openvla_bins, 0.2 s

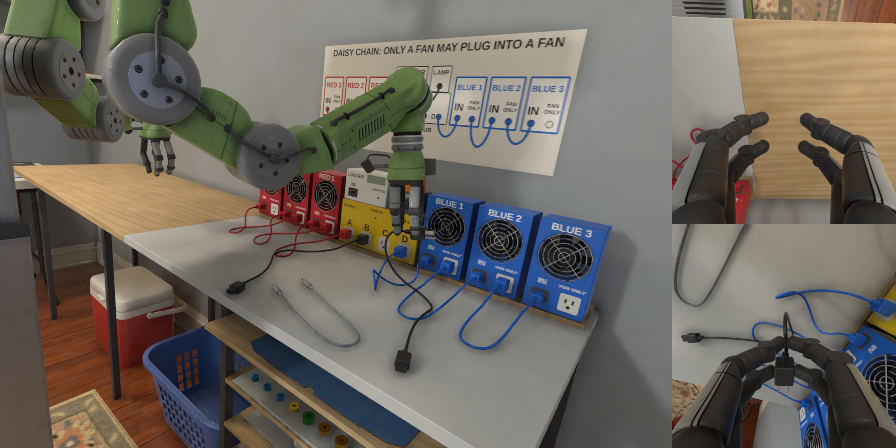R 141 7 765, 4 98 21, 31 -21 93, 0, tips 18 -5 148, 18 11 147, -18 17 146, -18 -16 145. L -532 -164 1160, -4 94 33, -75 -24 61, 34, tips 18 25 147, 18 -25 147, -18 -25 147, -18 25 146. Base. Camera 344, 9 -96 -26

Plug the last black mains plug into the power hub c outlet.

116 128 154 131 77 114 0 128 128 128 128 128 128 128 128 128 128 128 128 128 128 128 128 128 128 68 128 128 128 128 128 128 128 128 128 128 128 128 128 128 128
